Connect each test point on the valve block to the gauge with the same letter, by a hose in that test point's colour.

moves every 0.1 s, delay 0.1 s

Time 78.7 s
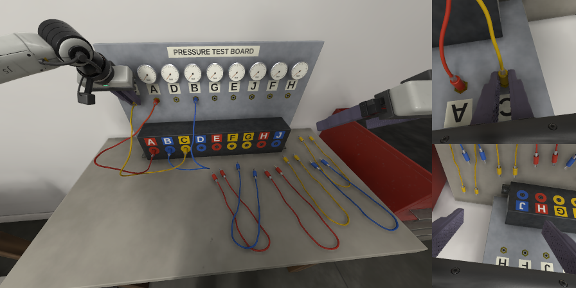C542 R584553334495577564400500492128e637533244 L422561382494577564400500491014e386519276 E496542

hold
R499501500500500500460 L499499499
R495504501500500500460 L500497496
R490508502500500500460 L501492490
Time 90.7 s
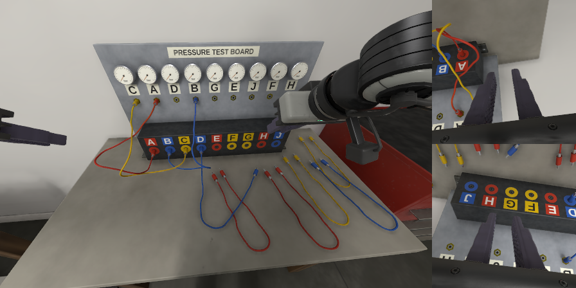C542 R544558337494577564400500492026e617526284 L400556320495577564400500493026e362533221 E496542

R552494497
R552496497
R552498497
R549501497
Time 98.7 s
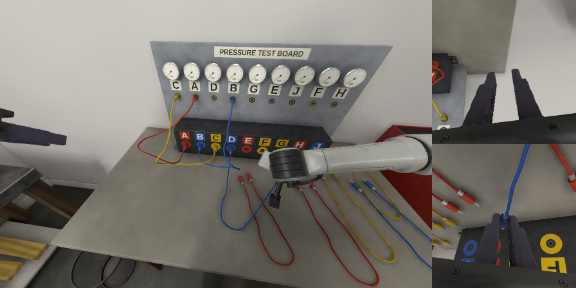C542 R559604336537577552419499558014e607537294 L400556320495577564400500493026e362533221 E496542

R470458513500491499500
R468461515500491500500e481476510
R466463515500492500500e479469509
R464464516500492500500e477469508
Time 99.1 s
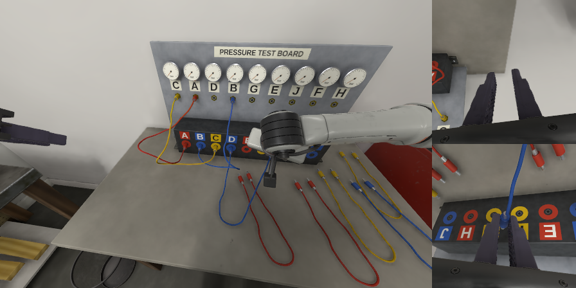C542 R546586342530577557411500546014e600528298 L400556320495577564400500493026e362533221 E496542

R464465517501491500500
R463468520501491501500
R462472523500491501500
R461476527500490500500
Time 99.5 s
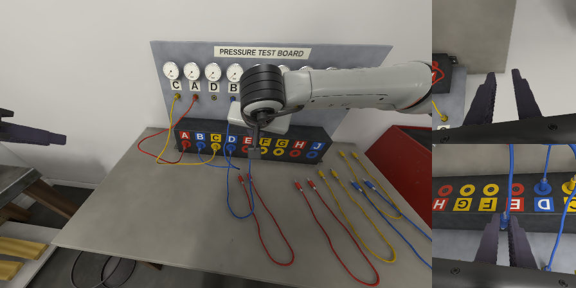C542 R530570349522577560406500535014e589517302 L400556320495577564400500493026e362533221 E496542

R460479529501490500500
R461482532501491500500
R463486534501492500500
R467493535501494501500
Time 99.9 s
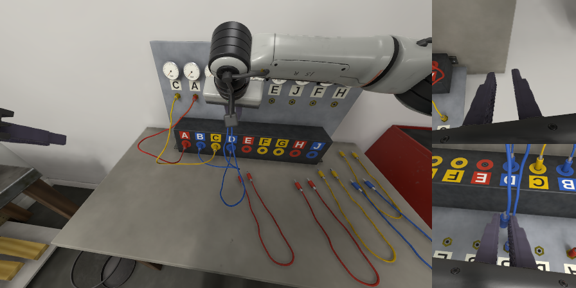C542 R512561362514577562402501521014e576513305 L400556320495577564400500493026e362533221 E496542

R473499536501495501500
R479503536
R484506534
R489507526501499500500
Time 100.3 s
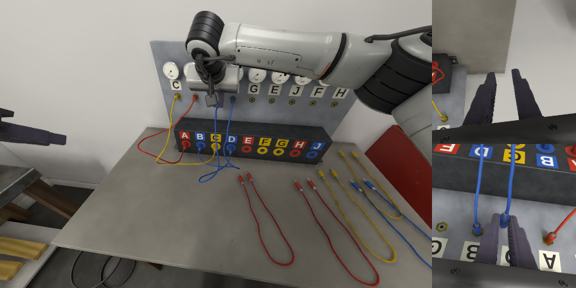C542 R500559377509577563401500514014e563514307 L400556320495577564400500493026e362533221 E496542

R494506517
R499503508
hold
hold
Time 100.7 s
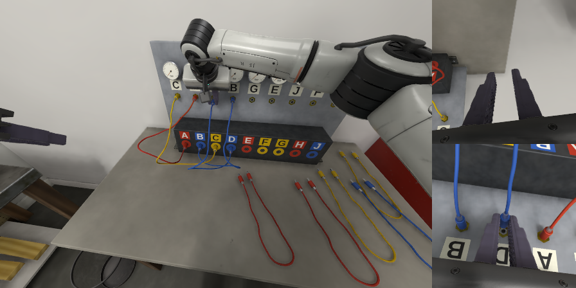C542 R496561385508577563401500513014e557516307 L400556320495577564400500493026e362533221 E496542

R500501500
hold
hold
R499500505
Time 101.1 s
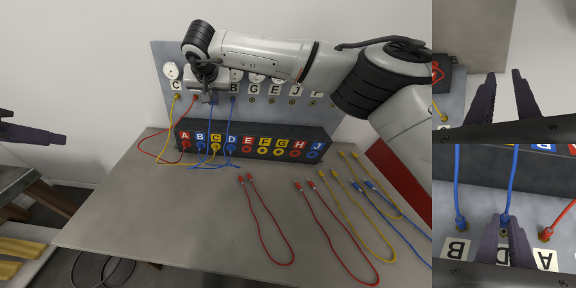C542 R496561385508577563401500513014e557516307 L400556320495577564400500493026e362533221 E496542

R499499509
R499499511
R501500511501500500500
R502500512
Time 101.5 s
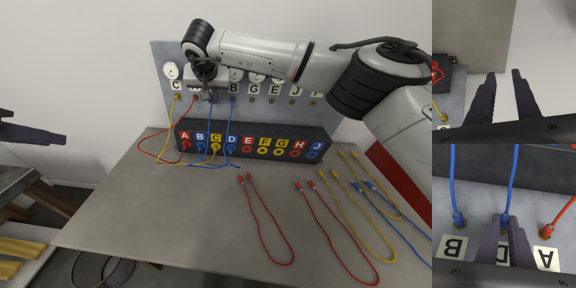C542 R496561388508577563401500514014e555517307 L400556320495577564400500493026e362533221 E496542

R503500515
R503500517
R503500518
R504500521
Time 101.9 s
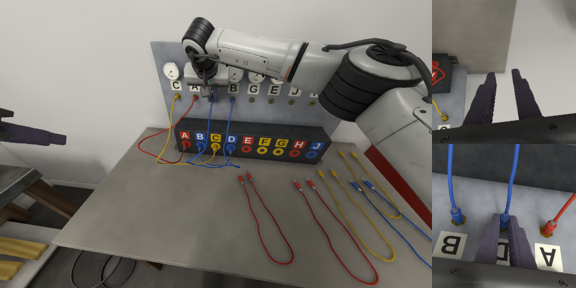C542 R496561391509578562401500513014e552517308 L400555320495576564400500493026e362533222 E496542

R504500523
hold
hold
R503500515
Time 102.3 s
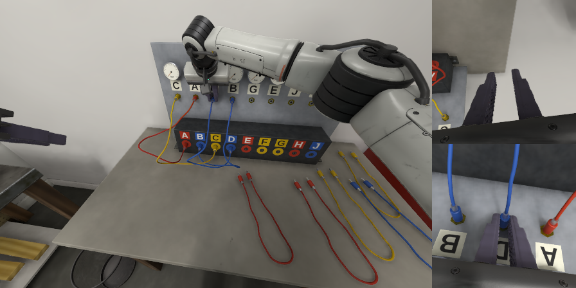C542 R496561392509579560401501514014e550518308 L400555320495576564400500493026e362534222 E496542

R502501509
R502501504
R501501501
R501501500
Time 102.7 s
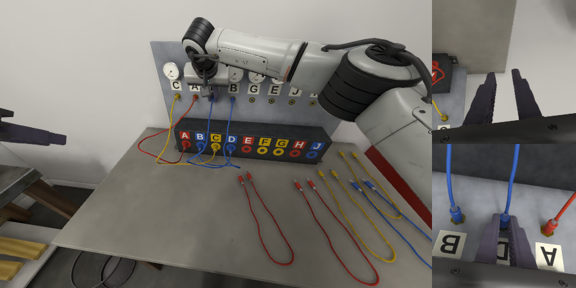C542 R496561391509577563401500514014e553517308 L400556320495577564400500493026e362533221 E496542

hold
hold
R501500500500500500512
hold
hold
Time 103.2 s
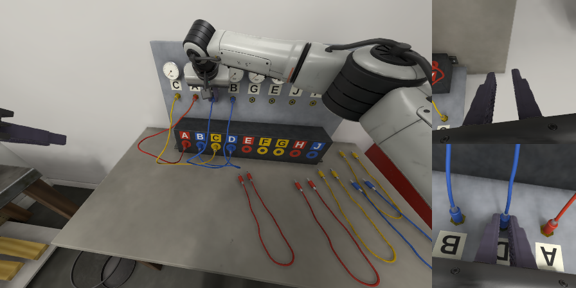C542 R496561391508576564401500513014e554517307 L400556320495577564400500493026e362533221 E496542

hold
hold
hold
R499499499
R498496495
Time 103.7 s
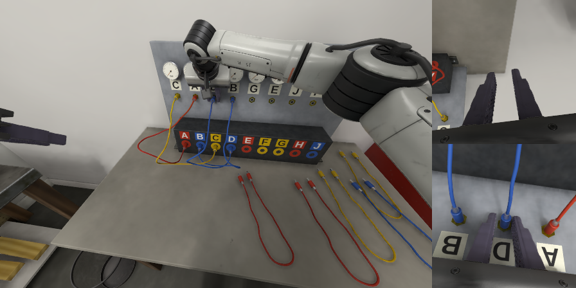C542 R497561391508576564401500513026e554517307 L400556320495577564400500493026e362533221 E496542

R498492489
R499486479
R500483469
R507489460499499500500
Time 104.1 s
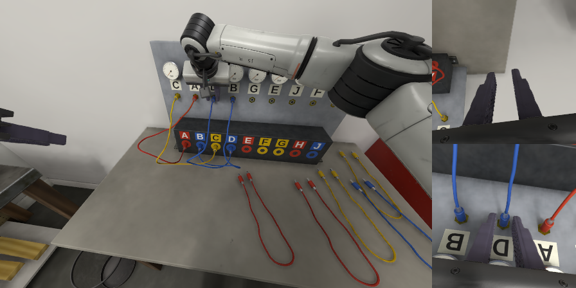C542 R496558386508576564401500513026e556515307 L400556320495577564400500493026e362533221 E496542

R514499455499498500500
R521509456500497500500
R525517459499497500500
R526522462499497499500
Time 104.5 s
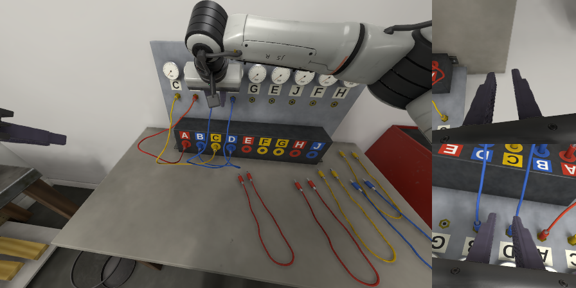C542 R501556367506576565401499510026e570511305 L400556320495577564400500493026e362533221 E496542

R526526464499496499500
R525532468499495500500
R525537473499494500500
R524541478498493500500
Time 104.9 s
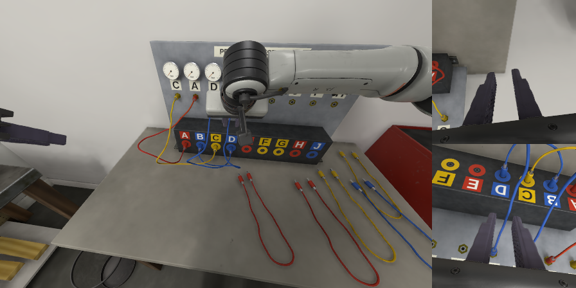C542 R513567352502576565400500504026e586516303 L400556320495577564400500493026e362533221 E496542

R523542482499493500500
R522543484499493499500
R521543485499492499500
R520540486499492500500
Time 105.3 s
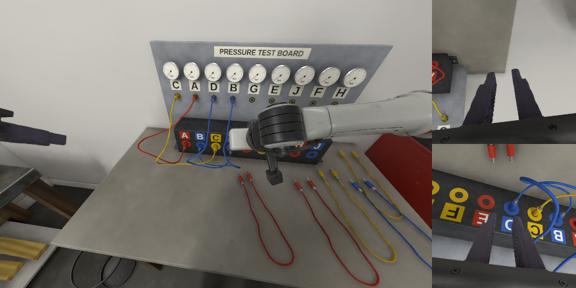C542 R523585344495576565400500493026e601525298 L400556320495577564400500493026e362533221 E496542

R517536487500493500500
R512526491500495500500
R507515495
R504507498499499500500
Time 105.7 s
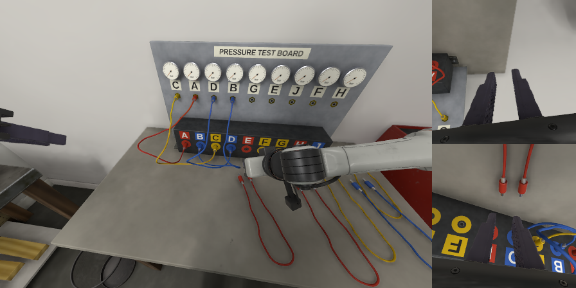C542 R530600338489576564402500482026e611534291 L400556320495577564400500493026e362533221 E496542

hold
R500500500500500500500
hold
hold
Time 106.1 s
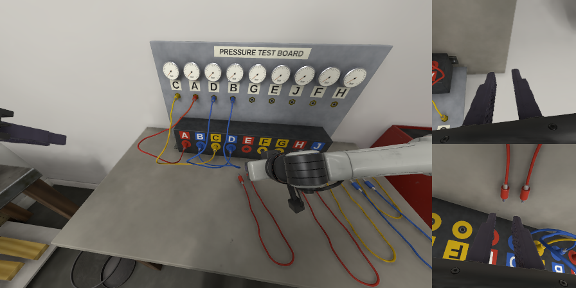C542 R531602338488577563402500482026e613535290 L400556320495577564400500493026e362533221 E496542

R500505499500499500500
R501510497500498500500
R503519495
R504525495500498500500
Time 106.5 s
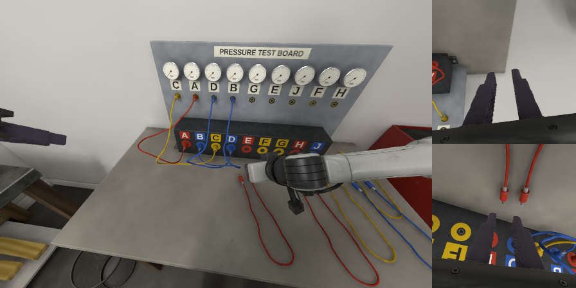C542 R531604337487577563402500480026e613536289 L400556320495577564400500493026e362533221 E496542

R502524499
R501520503
R499516506
R499513506
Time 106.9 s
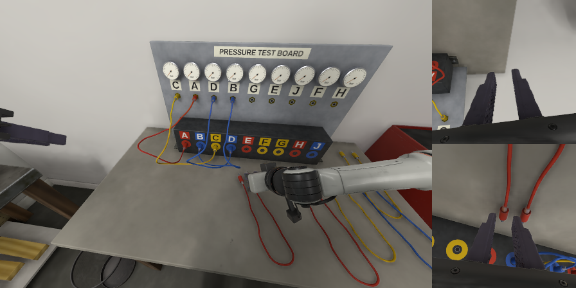C542 R532614337486577563402500478026e614541288 L400556320495577564400500493026e362533221 E496542

R499509504
R499505502
hold
R500501501500500500474
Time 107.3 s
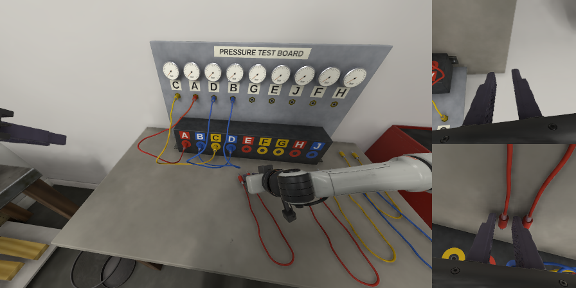C542 R532618339486577563402500478026e612543289 L400556320495577564400500493026e362533221 E496542

hold
hold
hold
hold
hold
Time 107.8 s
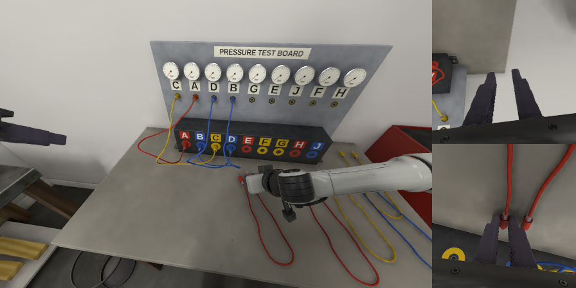C542 R532618339486576563402500478014e612543289 L400556320495577564400500493026e362533221 E496542

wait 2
R501496497500502500500
R501490495500504500500
R500481496500508500500
R499475500500512500500
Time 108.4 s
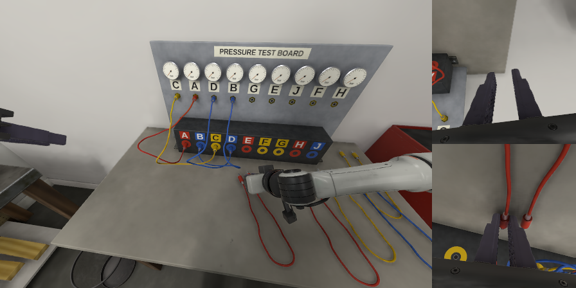C542 R532616337488576563402500481014e612543289 L400556320495577564400500493026e362533221 E496542

R497476511500515499500
R495480523500516499500e472490522
R495487532500515500500e473492519
R496493535500512500500e479496514
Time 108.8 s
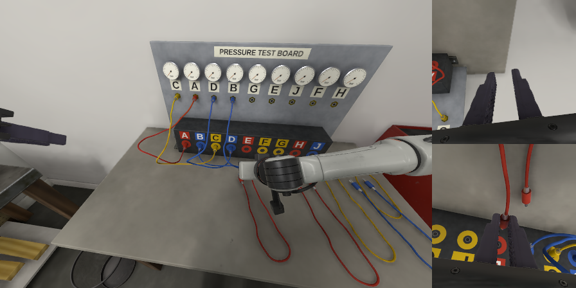C542 R531606342502577564400501502014e603539297 L400556320495577564400500493026e362533221 E496542

R499499527500506500500e488500507
R501501517e496499502
R501502508
hold
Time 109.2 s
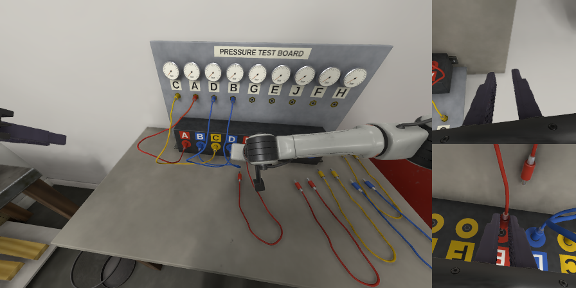C542 R530605354509577563401501513014e597538301 L400556320495577564400500493026e362533221 E496542

hold
hold
R501500503500501500500
R501499506
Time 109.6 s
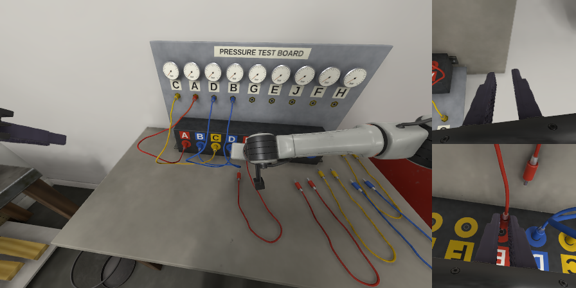C542 R530605354509577564401500513014e597538301 L400556320495577564400500493026e362533221 E496542

R501499508
R501499509500500501500
R501500508
R502500508
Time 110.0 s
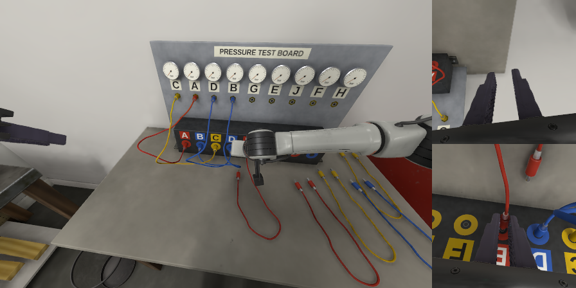C542 R531605357509577563401500514014e597538301 L400556320495577564400500493026e362533221 E496542

R502500510
R503499514
R503499516
R503499517
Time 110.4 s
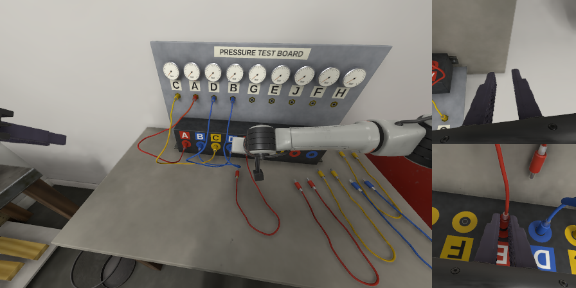C542 R531605360508578562401500513014e597538301 L400555320495577564400500493026e362533222 E496542

R504499520
R504499520
hold
hold
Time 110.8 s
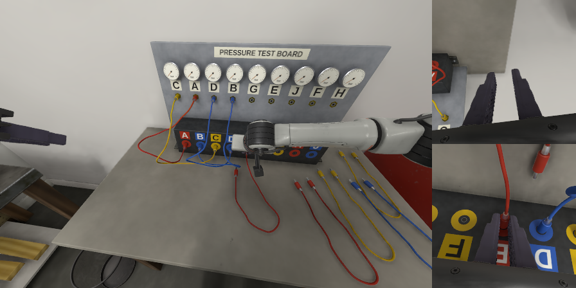C542 R531605362508579561401500513014e597538302 L400555320495576564400500493026e362533222 E496542

hold
R503499513
R502499507
R501500503
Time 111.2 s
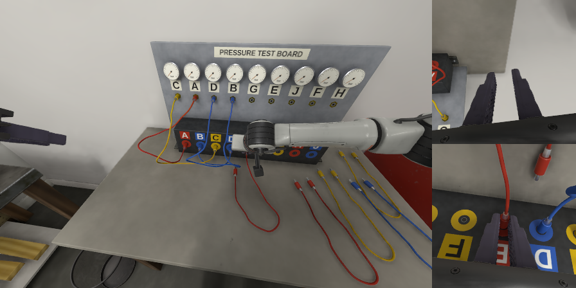C542 R531605362508579561401500513014e597538302 L400555320495577564400500493026e362533222 E496542

R501500500
R501500499
hold
hold
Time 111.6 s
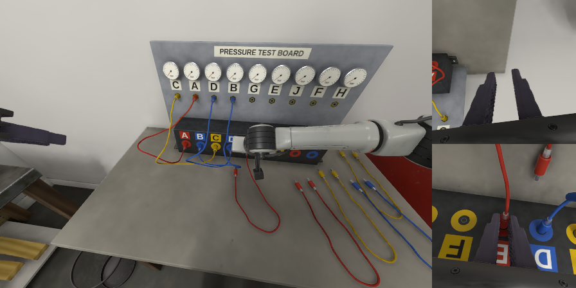C542 R531605361508577563401499513014e597538301 L400556320495577564400500493026e362533221 E496542

R501499499501501500512
hold
hold
hold
hold
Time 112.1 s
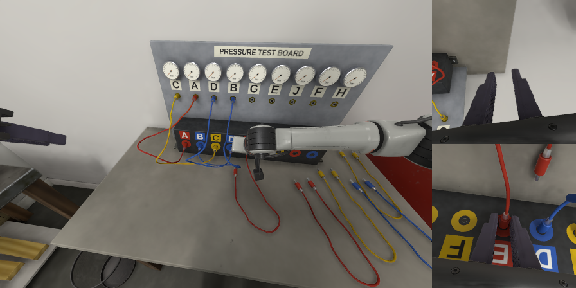C542 R531605361508577563401499514026e597538301 L400556320495577564400500493026e362533221 E496542

hold
R499499498
R499495495
R498488490
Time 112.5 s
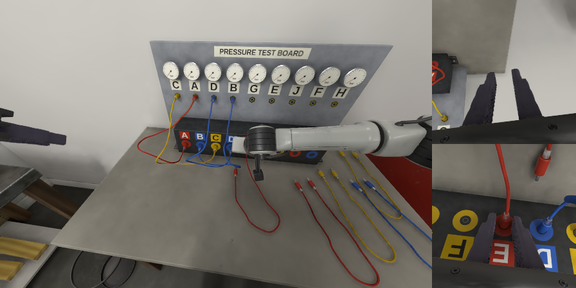C542 R531604360509577564401499514026e597538301 L400556320495577564400500493026e362533221 E496542

R497481483
R495483473
R492492463500499499500
R490503461500498499500
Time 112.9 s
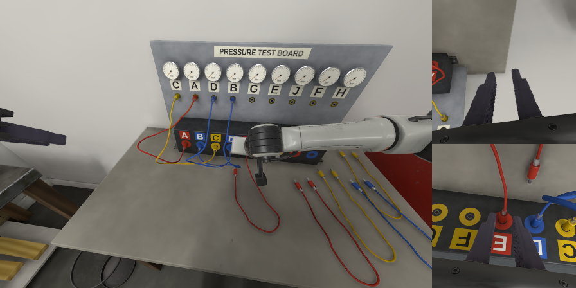C542 R529597351508576564401499514026e598535300 L400556320495577564400500493026e362533221 E496542

R490510465
R492511473499499500500
R495508482
R498505490
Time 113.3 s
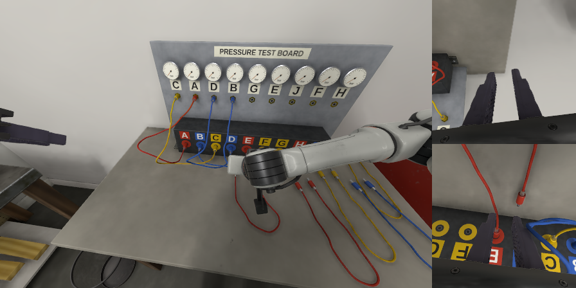C542 R526601337507577564401500512026e595537302 L400556320495577564400500493026e362533221 E496542

hold
R500501499500500500500
hold
R500500500
hold
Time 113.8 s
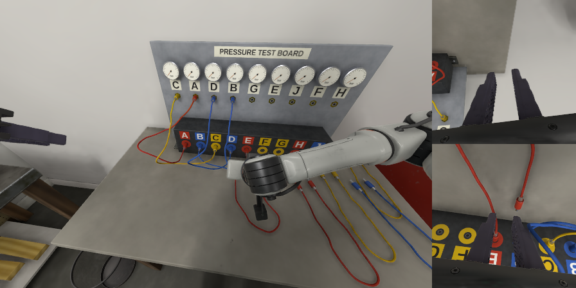C542 R525602335507577564401500512026e594538302 L400556320495577564400500493026e362533221 E496542

R498502502
R495506505
R491513509
R487520514
R487523515500499500500
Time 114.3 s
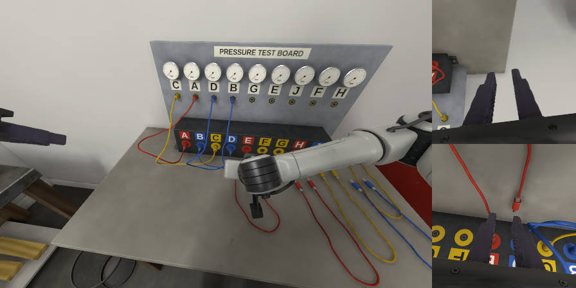C542 R523605337508577564401500512026e591540303 L400556320495577564400500493026e362533221 E496542

R491523513
R495519510
R497517506
R499512503
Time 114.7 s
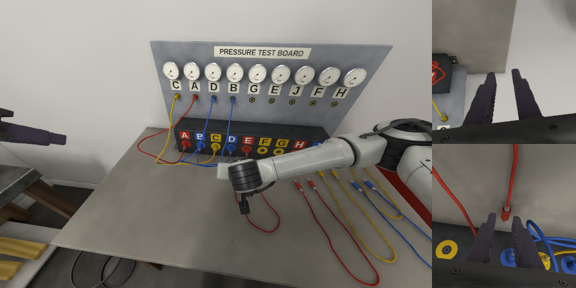C542 R519614343507577564401500511026e587544305 L400556320495577564400500493026e362533221 E496542

R500507502
R500504500
hold
hold
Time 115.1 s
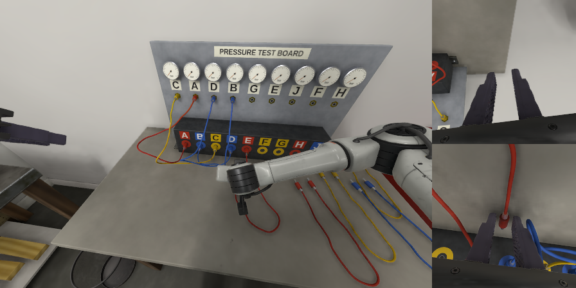C542 R519618344507576564401500511026e586546305 L400556320495577564400500493026e362533221 E496542

R500501499499500500474
hold
hold
hold
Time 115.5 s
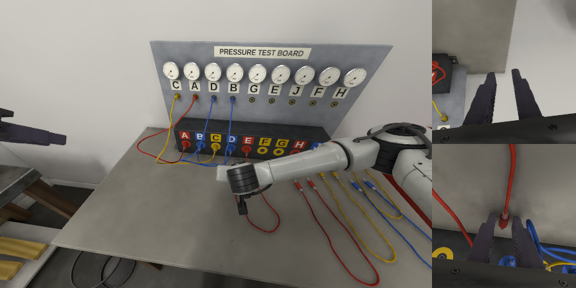C542 R519618344507577564401500511026e586546305 L400556320495577564400500493026e362533221 E496542

hold
R500501500500500500500
hold
hold
R500495498
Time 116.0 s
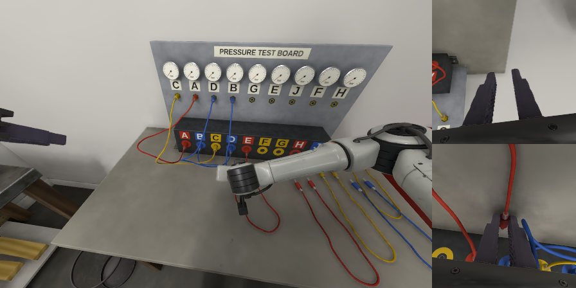C542 R519618344507577564401500511014e586546305 L400556320495577564400500493026e362533221 E496542

R501488496
R504478492
R507472487
R512470484
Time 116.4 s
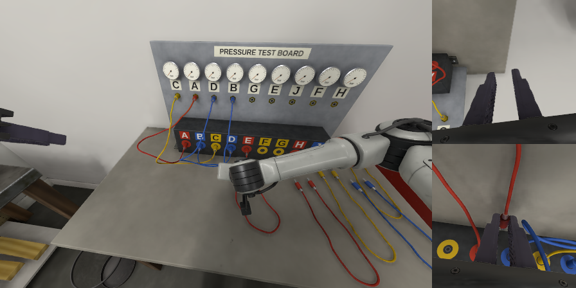C542 R520611341507577564401500511014e588544304 L400556320495577564400500493026e362533221 E496542

R515471482500501500500
R512467481
R508461483
R512459496
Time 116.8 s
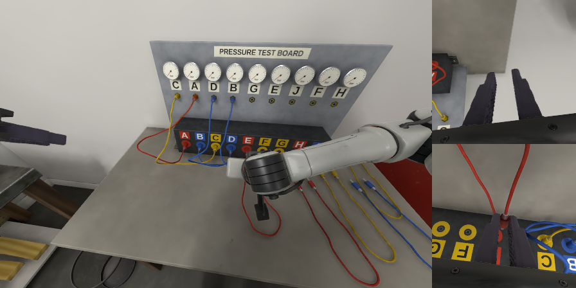C542 R525597333507577564401499511014e594537302 L400556320495577564400500493026e362533221 E496542

R519459511500501499500
R525460521
R526462525
R527464528500501500500
